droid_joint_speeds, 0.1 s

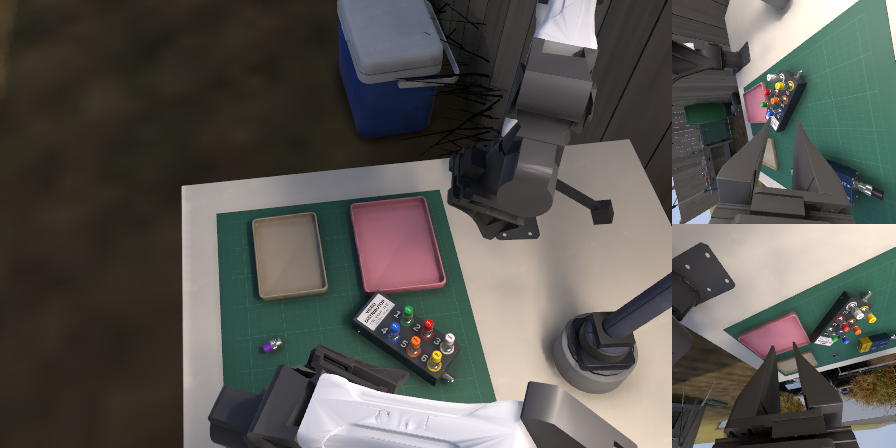R joints 70 -22 118 80 110 79, 138 -137 957, 34 -6 -94, 17 98 1, 23. L joints 23 22 95 72 40 -11, 281 70 929, -39 -67 -63, 31 55 -77, 33. Camera 364 369 1719, -2 -56 -83, -100 4 0

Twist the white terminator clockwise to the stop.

done
